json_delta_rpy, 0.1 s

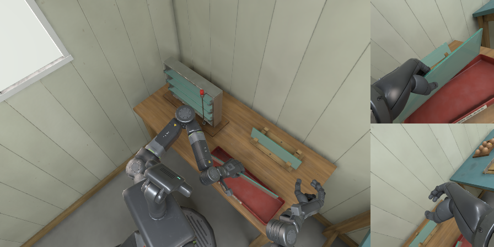R 553 -227 406, 65 70 -28, 73 -69 -4, 34, tips 15 23 125, 23 72 125, 6 71 125, -10 40 66, -22 39 59. L 462 -1 152, 32 -10 -94, -95 -5 -32, 0, tips 16 -38 124, 22 -54 126, 3 -49 125, -12 -48 120, -27 -48 109. Base. Camera 105 -272 1260, 22 51 -83, 84 -53 -10

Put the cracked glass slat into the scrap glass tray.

{"right": {"position": {"x": 0.1, "y": 0.4, "z": 0.1}}, "left": {"position": {"x": 0.1, "y": 0.5, "z": -0.1}, "index": {"index_x": 0.0, "index_y": -0.9, "index_z": 0.2}, "middle": {"middle_x": -0.3, "middle_y": -2.2, "middle_z": 1.7}}}
